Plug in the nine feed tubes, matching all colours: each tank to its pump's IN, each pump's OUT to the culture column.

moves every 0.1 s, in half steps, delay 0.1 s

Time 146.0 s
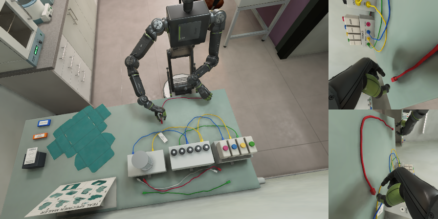C565 R480785359516572433597500522013t515527625i515567626m506543574r490541566l479539559e429722451 L576785406568572514481499598014t515473624i515433625m506457574r490460566l479461559e589761480

Re515538513
Re517538513
R502494501498500501500e520538512
Re524538511
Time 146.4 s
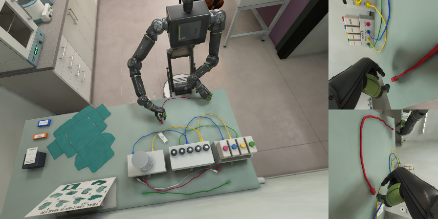C565 R480785359516573433597499522013t515527625i515567626m506543574r490541566l479539559e432730454 L576785406568572514481499598014t515473624i515433625m506457574r490460566l479461559e589761480

Re528538510
R499496502
hold
hold
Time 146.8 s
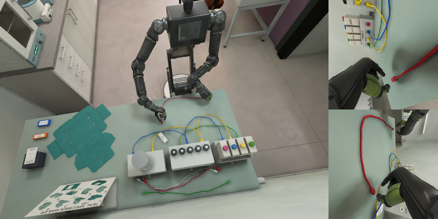C565 R480785359516572433597500523013t515527625i515567626m506543574r490541566l479539559e436737456 L576785406568572514481499598014t515473624i515433625m506457574r490460566l479461559e589761480

hold
L501498504498508499500
L498498506498518499500
L500500508500526500500
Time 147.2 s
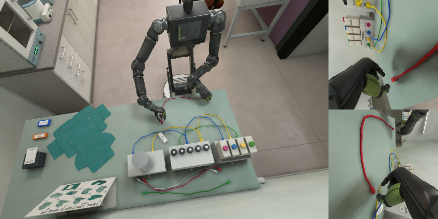C565 R480785359516572433597500523013t515527625i515567626m506543574r490541566l479539559e436737456 L576784406569572512483500599014t515473624i515433625m506457574r490460566l479461559e590761481

L500500508499528502500
L500500508499526502500
L498498506500522500500
L499498504500512500500
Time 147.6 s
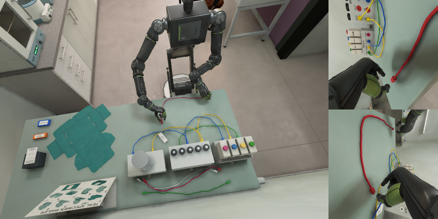C565 R480785359516572433597500523013t515527625i515567626m506543574r490541566l479539559e436737456 L575785407569572498503500600014t515473624i515433625m506457574r490460566l479461559e597763485

hold
L501498502
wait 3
R501498502 L503498503
hold
hold
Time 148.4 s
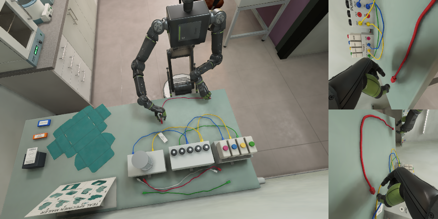C565 R480785359516572433597500523013t515527625i515567626m506543574r490541566l479539559e436737456 L575785407569572494508500600014t515473624i515433625m506457574r490460566l479461559e599763486

hold
R493512502500508500500e507512506 L504516501500502500500
R487528503498514499500 L504534501500504500500
R491532504 L501536502
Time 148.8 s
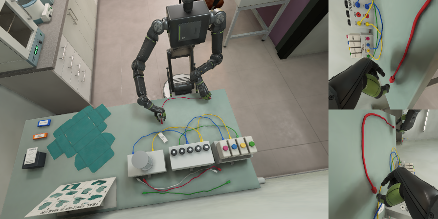C565 R479788359513572432598500519013t515527625i515567626m506543574r490541566l479539559e437738457 L576787407569572494509500600014t515473624i515433625m506457574r490460566l479461559e599763487

R496526501 L501528502
R500514500 L501514502
L501504502
Lt501498500i501503500
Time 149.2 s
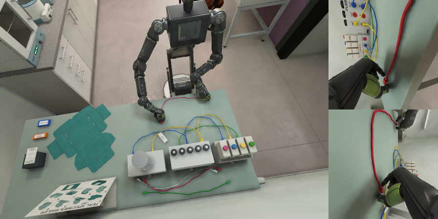C565 R477792359512571431599499517013t514527625i515567626m506543574r490541566l479539559e439741458 L575792407569572493510501600014t514473624i515433625m506457574r490460566l479461559e599764489

Lt501494499i501507498m500500498r500499498l500499498
Rt501506500i500494500 Lt502489498i502512497m500500497r500500497l501500497
L501500502t502488497i502514496m500500497r500500497l501499497
R501498502t501506500i501493500 L501498502t502490497m500500497r500500497l501499498
Rt501506500i501492500 Lt501492498i501508498m500500497r500500497l501499498
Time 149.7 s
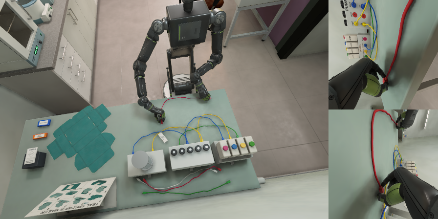C565 R477792359512571431599499517008t514531625i515564626m506543574r490541566l479539559e439741458 L575792407569572493510501600002t515466623i516441623m506457571r490460563l479461557e599764489

Ri501492500 Lm500500497r500500497l500500498
Rt500505500i501491499 Lt501496499i501504499m500500497r500500497l500500498
Rt500504499i501492498 Lt501500500i500501500m500500497l500500498
Rt501509497i502488496m500500498r500500498l500501499 Lr500499498l500499498
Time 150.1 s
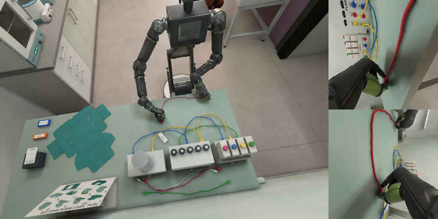C565 R478792359512571431599499517002t515534625i515559627m506543574r490541566l479539559e438741458 L575792407569572493510500600001t515465623i516441624m506457568r490460560l479460554e599764489

Rt502515494i503484493m500500497r500500497l501500497 Lt500498500m500499498
Rt502516494i503483493m500500497l501501497 Li500502500r500499499
Rt502517494i503482493m500500497r500500497 Lr500499499
R501494502t502519493i504479492m500500497r500500497l501500498 L502494501t500495499i500504499
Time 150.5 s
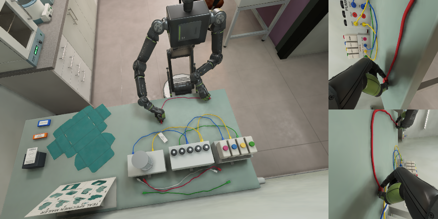C565 R478792359512571431599499517000t515535624i516558626m506544572r490541563l479539557e438741458 L575792407569572493510500600003t515466623i516441624m507456565r490459558l478459552e599764489

R501470502t503527489i505472487m500500497l500500498 L502470494500502500500t501490497i502510497
R501440504t503524491i504474489m500500497r500500497l500500498 L502438484t500492497i501508497r500499499
R501412504t505522492i500477490m500500497l500500498 L504414478500502500500t501491497i502509497m500499499l500499499e501482459
R503398505t506514496i500484495m500500497r499501497l500501498 L503400476500504500500i501509497
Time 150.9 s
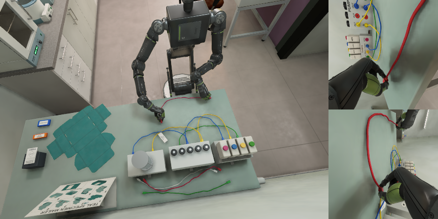C565 R477786359512572431599500516000t512536624i518557626m506544568r491541560l479540555e435738459 L575786405569572492511500599002t515465623i516442624m507456565r490458557l478459552e599763486

R502394507i502485495m500500497l500501498 L499394473500506500500m500499499r499499499
R501394511m500500497r500501498l500501498 L496394470500508500500m500500499
R501394513t503516495i503483494m500501498r500501498 L492396469500510500500
R504394516t502515495i503485494m500501498l500501499 L490396468500512500500
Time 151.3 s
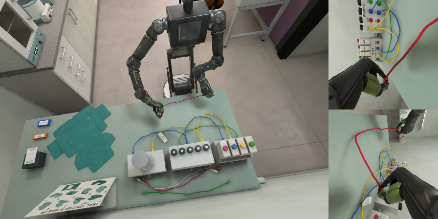C565 R477764360511572431599500516001t516535625i516557627m506544565r490541557l479541552e428730459 L575763399569572489516500599002t515465623i516442624m507455563r490457556l478458551e598757475

R513396520500502500500r499501499 L490398468500514500500
R527402528 L494402471500516500500e495450443
R552418537 L500416477500520500500
R575436544 L510436488500520500500
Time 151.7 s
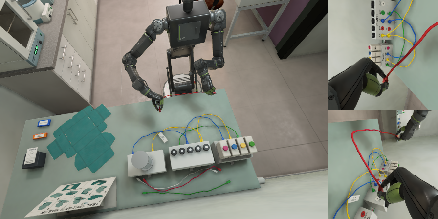C565 R479744363511572431599500515001t516535625i517558626m506545563r490542556l478541551e423722458 L573744392567572483525500597002t515465623i516442624m507455563r489457556l478458551e595748463

R590458548 L519460499499518502500
R596474550 L524476505500518500500
R598482550502500499500 L525484507500518500500
R601484549 L525484509500516500500e540494505
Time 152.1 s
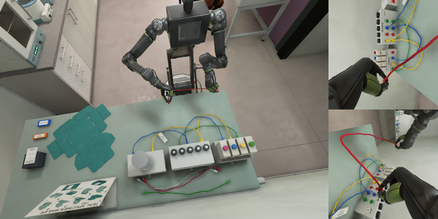C565 R498732374510572431599501515001t516535625i517558626m506545563r489542556l478542551e424720455 L575731389564572472541500591002t515465623i516442624m507455563r489457556l478458551e600744460

R599484548 L525484509500516500500e547490503
R599484548 L525484509500518500500e545490504
R599484548 L525486509499516502500e537494508
R597484548 L525484509499516502500
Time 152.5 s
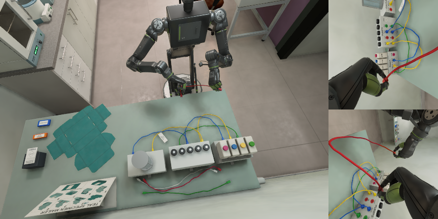C565 R517729383510572432599500515001t516535625i517558626m506545563r489542556l478542551e433723448 L580729390560572465551500586002t515465623i516442624m507455563r489457556l478458551e609743461

R589486546 L521486508500516500500
R580486541500502500500 L519488507500514500500
R566488533 L517488507500510500500
R551490527 L513490506500508500500
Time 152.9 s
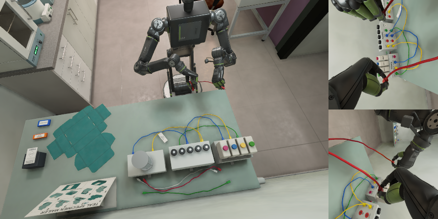C565 R539726393509572431599500514001t516535625i517558626m506545563r489542556l478542551e448725439 L585726391554572456562500578002t515465623i516442624m507455563r489457556l478458551e615742463

R527494516
hold
hold
hold
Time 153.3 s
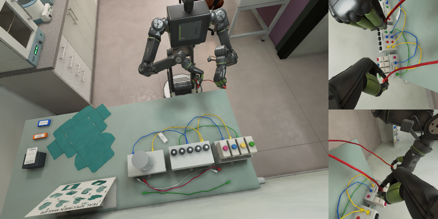C565 R546725397509572431599501514001t516535625i517558626m506545563r489542556l478542551e454725437 L587725392553572454565501576002t515465623i516442624m507455563r489457556l478458551e617742464

hold
L501498502
hold
hold
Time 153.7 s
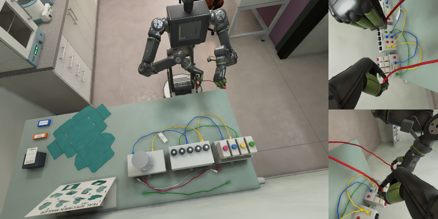C565 R546725397509572431599500514001t516535625i517558626m506545563r489542556l478542551e454725437 L586725392553572455565500576002t515465623i516442624m507455563r489457556l478458551e617742464

hold
B501500500
Rt503515495i501485495r500501500 B506497500
B516493500
R497500497 B527489500
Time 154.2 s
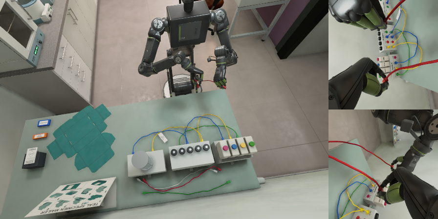C565 R546724396509572431599501514001t516535625i516558626m506545563r490543556l478542551e454725436 L586724391553572454565501576002t515465623i516442624m507455563r489457556l478458551e617742463

B536486500
B543483499
B547481499
B549480499
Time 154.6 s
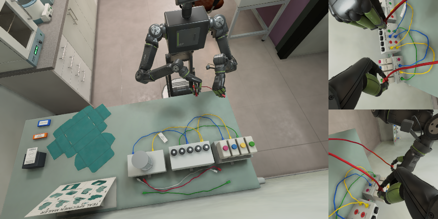C565 R541725377509572431599501514001t516535625i516558626m507545563r490543556l478542551e450725420 L581725372553572454565501576002t515465623i516442624m507455563r489457556l478458551e613742447

B549480500
B547481500
B542483500
B534486499
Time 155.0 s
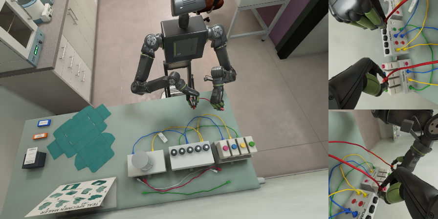C565 R536725357509572432599500514001t516535625i516558626m507545563r490543556l478542551e444725398 L576725352553572454565500576002t515465623i516442624m507455563r489457556l478458551e607742425

B525490499
B516494500
R504496509
hold
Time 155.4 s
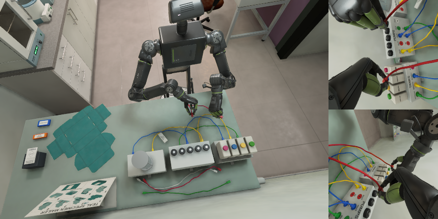C565 R532725344509572432599500514001t516535625i516558626m507545563r490543556l478542551e440725385 L572725339553572454565500576002t515465623i516442624m507455563r489457556l478458551e604742412

hold
hold
hold
hold
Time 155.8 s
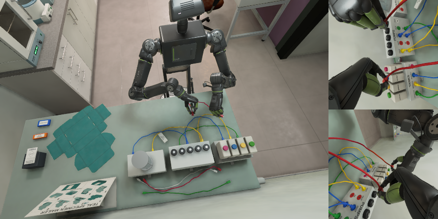C565 R532725346509572431599501514001t516535625i516558626m507545563r490543556l478542551e440725386 L573724341553572454565501576002t515465623i516442624m507455563r489457556l478458551e604742412

hold
hold
hold
hold
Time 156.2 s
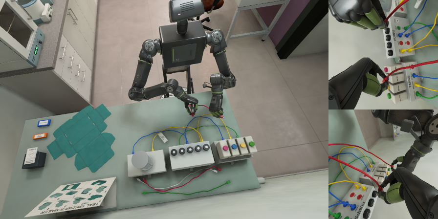C565 R532725345509572431599500514001t516535625i516558626m507545563r490543556l478542551e440725385 L573725340553572454565500576002t515465623i516442624m507455563r489457556l478458551e604742412

Rt501515495i503485495
R500502500 L500502500
R502520494 L501520498500506500500
R504544487 L501544498500512500500
